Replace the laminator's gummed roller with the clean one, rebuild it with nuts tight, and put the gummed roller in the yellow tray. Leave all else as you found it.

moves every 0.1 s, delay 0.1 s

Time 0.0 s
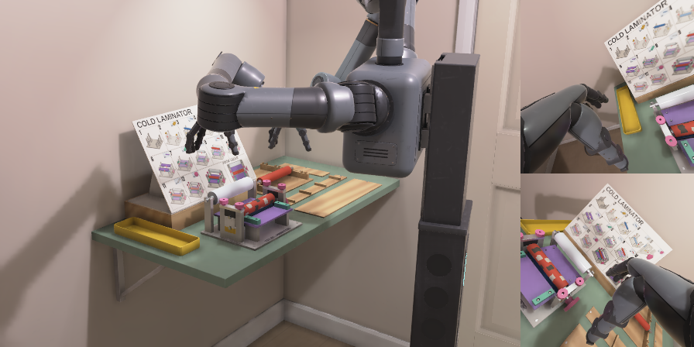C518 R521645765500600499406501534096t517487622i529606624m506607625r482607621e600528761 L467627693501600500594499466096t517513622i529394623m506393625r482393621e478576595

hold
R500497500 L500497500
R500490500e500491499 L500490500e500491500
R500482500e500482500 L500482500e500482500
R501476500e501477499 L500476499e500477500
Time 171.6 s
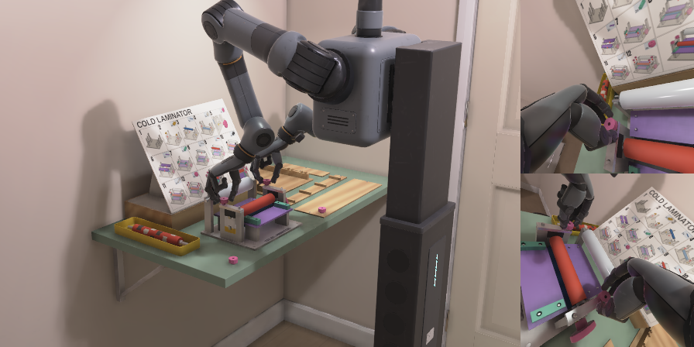C518 R503669757501600500400501495024t518527624i525567625m506568625r486543556e583563798 L472669716500600500600500505023t516475623i525434625m506435625r486458556e475542687

R500500500499445500500t499495500m500502500r500499505 L499500500499445499500t500502500r500500506
R499500499499445500500t499498500r500499505e481504498 L499500499500446499500i500498500r500501506
R499499499500445499500r500499505 L498501498500446500500t501500500r500501505
R500500499500445499500r500499504 L499501499500446500500r500501504
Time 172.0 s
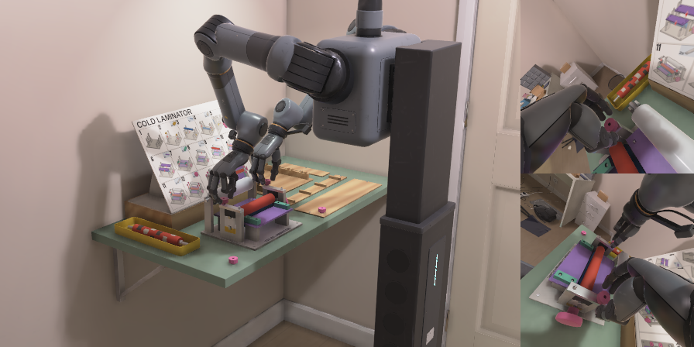C518 R503669758500600500435499424033t517522624i526571625m506571625r487541563e579561797 L472669716501600500564500576032t516478623i526429625m506429625r487459563e470552685

R500500499499444499500r500499503 L500501499500446500500
R500500499500445499500 L500500499500446500500
R499499498500445499500 L499500498500446500500
R500500498500445499500 L499500498500446499500
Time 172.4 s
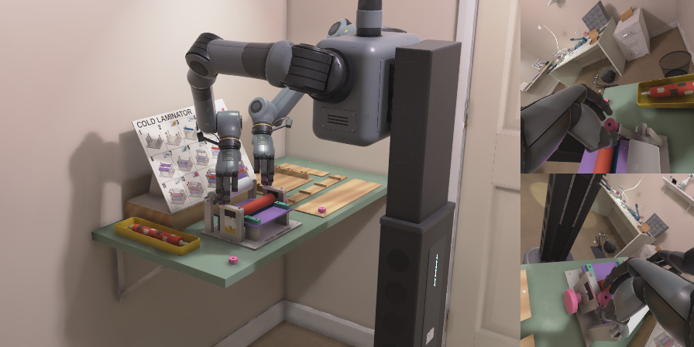C518 R503669758499600499512499401033t517522624i526571625m506571624r487540566e563564794 L472669716501600499487501599032t517478623i526429625m506429625r487460566e465562680

R500500498500445499500 L500501498501446500500
R500499498501445499500e459498475 L501501498501446500500e483507469
R500499498501445499500 L501500498500446500500
R500500499501445500500 L501500499500446500500
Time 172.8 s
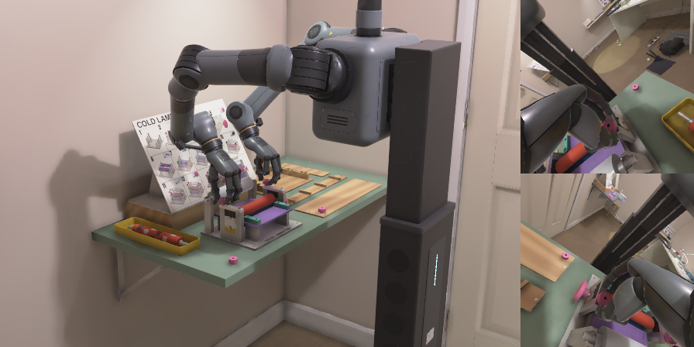C518 R503669757500600499586499450033t517522624i526571625m506571624r487540566e543565782 L472669715501600499413501550032t517478623i526429625m506429625r487460566e457568664

R501500499501445500500 L502500499501446500500
R501500499501445499500e477486477 L502500499501446500500
R501500498501445499500 L501499499501446500500
R501500499501445500500 L501500499501446501500
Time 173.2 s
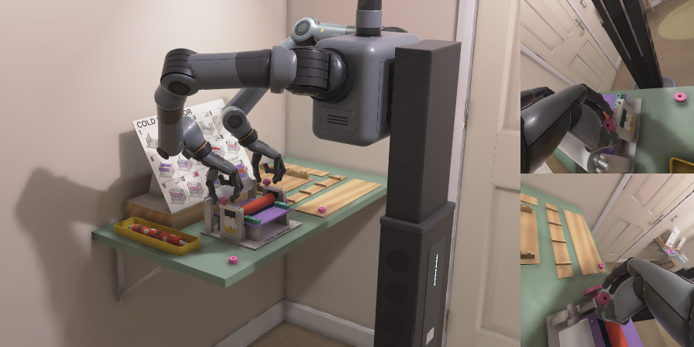C518 R504669757500600499596500529033t517522624i526571625m506571624r487540566e533559773 L472669715501600499404501471032t517478623i526429625m506429625r487460566e452567645

R501500499500445500500 L502500500501446501500
R501499499500445499500e490477482 L503499501501446501500
R502499500501445499500e496479489 L502499501501446501500
R501500500501445500500 L502499502501446501500
